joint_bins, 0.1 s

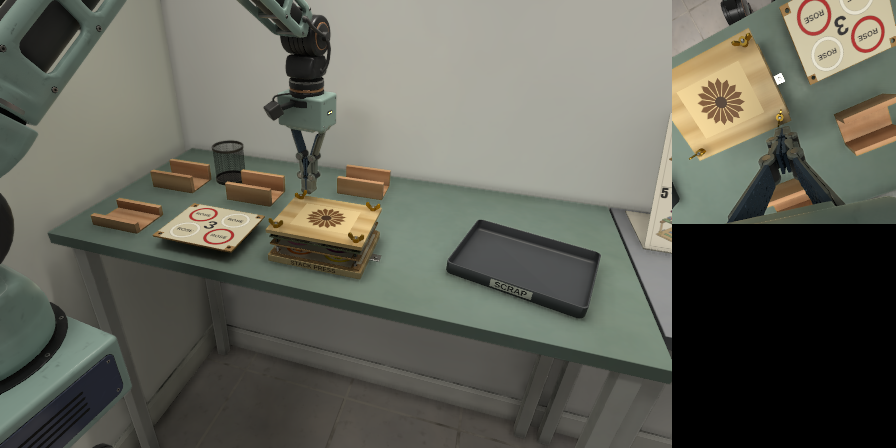R joints 6 44 2 79 -1 58 -1, 614 -55 90, 0 0 -100, 6 100 0, 0. Torso joints 302. Base. Camera -114 -443 478, 79 35 -51, 41 -91 1

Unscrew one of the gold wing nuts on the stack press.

124 127 128 129 128 128 132 1 128 128 128 128
